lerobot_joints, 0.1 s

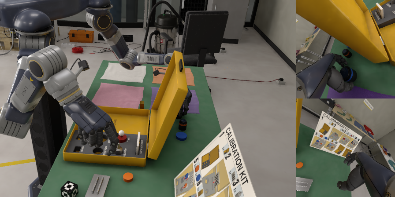R joints 65 65 -30 87 54 -103 -9, 481 -470 293, 0 0 -100, 100 0 0, 62, tips 15 8 125, 23 85 125, 6 85 125, -10 40 66, -22 39 60. L joints 54 38 -67 90 51 -70 -26, 517 184 42, 0 0 -100, -75 66 0, 60, tips 15 -10 124, 24 -85 125, 6 -85 125, -10 -40 66, -21 -39 59. Torso joints 584. Base. Camera 801 -965 771, -31 81 -50, 92 39 6
{"right_j1.pos": 65.1, "right_j2.pos": 65.2, "right_j3.pos": -30.5, "right_j4.pos": 87.3, "right_j5.pos": 53.7, "right_j6.pos": -103.1, "right_j7.pos": -9.1, "right_grip.pos": 64, "right_thumb_x.pos": 15.2, "right_thumb_y.pos": 8.3, "right_thumb_z.pos": 124.6, "right_index_x.pos": 23.5, "right_index_y.pos": 85.2, "right_index_z.pos": 125.4, "right_middle_x.pos": 6.3, "right_middle_y.pos": 85.1, "right_middle_z.pos": 125.0, "right_ring_x.pos": -9.5, "right_ring_y.pos": 39.8, "right_ring_z.pos": 66.4, "right_little_x.pos": -21.7, "right_little_y.pos": 38.7, "right_little_z.pos": 59.7, "left_j1.pos": 54.5, "left_j2.pos": 37.8, "left_j3.pos": -66.9, "left_j4.pos": 89.8, "left_j5.pos": 51.2, "left_j6.pos": -70.0, "left_j7.pos": -25.8, "left_grip.pos": 62, "left_thumb_x.pos": 14.9, "left_thumb_y.pos": -10.3, "left_thumb_z.pos": 124.3, "left_index_x.pos": 23.6, "left_index_y.pos": -85.1, "left_index_z.pos": 125.3, "left_middle_x.pos": 6.3, "left_middle_y.pos": -85.3, "left_middle_z.pos": 125.2, "left_ring_x.pos": -9.8, "left_ring_y.pos": -40.5, "left_ring_z.pos": 66.0, "left_little_x.pos": -21.1, "left_little_y.pos": -38.8, "left_little_z.pos": 59.5, "t1.pos": 584.3, "forward.pos": 0.0, "left.pos": 0.0, "turn_left.pos": 0.0}

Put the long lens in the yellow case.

{"right_j1.pos": 65.1, "right_j2.pos": 65.2, "right_j3.pos": -30.5, "right_j4.pos": 87.3, "right_j5.pos": 53.7, "right_j6.pos": -103.1, "right_j7.pos": -9.1, "right_grip.pos": 65, "right_thumb_x.pos": 15.2, "right_thumb_y.pos": 8.6, "right_thumb_z.pos": 124.6, "right_index_x.pos": 23.4, "right_index_y.pos": 84.6, "right_index_z.pos": 125.4, "right_middle_x.pos": 6.2, "right_middle_y.pos": 85.3, "right_middle_z.pos": 125.0, "right_ring_x.pos": -9.5, "right_ring_y.pos": 39.8, "right_ring_z.pos": 66.5, "right_little_x.pos": -21.5, "right_little_y.pos": 38.6, "right_little_z.pos": 59.6, "left_j1.pos": 54.6, "left_j2.pos": 37.7, "left_j3.pos": -66.9, "left_j4.pos": 89.8, "left_j5.pos": 51.1, "left_j6.pos": -69.9, "left_j7.pos": -25.9, "left_grip.pos": 65, "left_thumb_x.pos": 14.8, "left_thumb_y.pos": -8.1, "left_thumb_z.pos": 124.3, "left_index_x.pos": 23.8, "left_index_y.pos": -86.2, "left_index_z.pos": 125.3, "left_middle_x.pos": 6.4, "left_middle_y.pos": -85.1, "left_middle_z.pos": 125.2, "left_ring_x.pos": -9.9, "left_ring_y.pos": -40.9, "left_ring_z.pos": 66.0, "left_little_x.pos": -20.7, "left_little_y.pos": -38.8, "left_little_z.pos": 59.4, "t1.pos": 584.3, "forward.pos": 0.0, "left.pos": -0.1, "turn_left.pos": 0.0}
